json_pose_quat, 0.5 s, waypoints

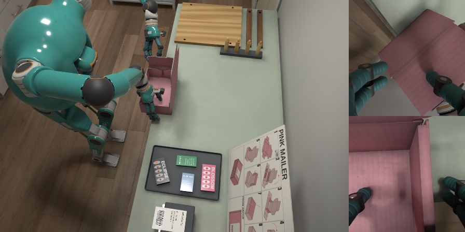R 475 -100 24, 32 -6 -94, 2 -100 7, 100, tips 0 -59 146, 12 58 147, -12 58 146. L 420 137 101, 17 -74 -66, 72 -36 59, 53, tips 0 35 145, 12 -34 147, -12 -35 147. Base. Camera 692 -752 1095, -11 50 -86, 99 16 -3
{"right": {"position": [0.475, -0.100, 0.024], "rotation": [0.033, 0.986, 0.013, 0.164], "gripper": 0.100, "thumb": [0.000, -0.059, 0.146], "index": [0.012, 0.058, 0.147], "middle": [-0.012, 0.058, 0.146]}, "left": {"position": [0.420, 0.137, 0.101], "rotation": [0.405, 0.820, 0.393, -0.091], "gripper": 0.053, "thumb": [0.000, 0.035, 0.145], "index": [0.012, -0.034, 0.147], "middle": [-0.012, -0.035, 0.147]}, "base": [0.000, 0.000, 0.000]}

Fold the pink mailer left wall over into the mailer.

{"right": {"position": [0.475, -0.102, 0.018], "rotation": [0.043, 0.986, 0.011, 0.158], "gripper": 0.102, "thumb": [0.000, -0.061, 0.146], "index": [0.012, 0.058, 0.146]}, "left": {"position": [0.444, 0.110, 0.101], "rotation": [0.232, 0.958, 0.161, 0.053], "gripper": 0.054, "thumb": [0.000, 0.036, 0.146], "index": [0.012, -0.035, 0.147]}}
